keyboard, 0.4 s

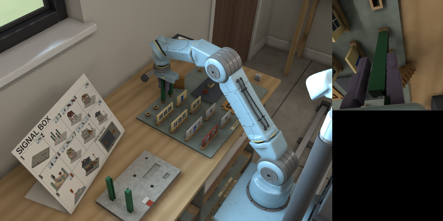R -23 958 1200, 0 100 -1, -80 0 60, 24. Base. Camera 1062, 0 68 73, 100 0 0

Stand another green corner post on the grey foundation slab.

> x15
